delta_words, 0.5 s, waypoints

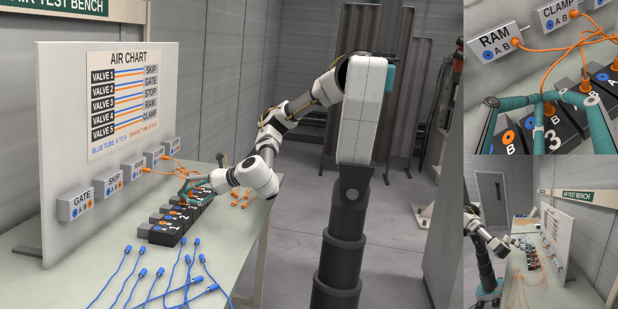R -124 519 1391, -76 46 46, 63 68 38, 0, tips 0 -3 200, 9 5 199, -6 0 197. Base. Camera 607, 2 26 97, 100 -7 0

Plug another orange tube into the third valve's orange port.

R right 3 down 10 tipright 1t500509497i491495496m503502499 B500500500
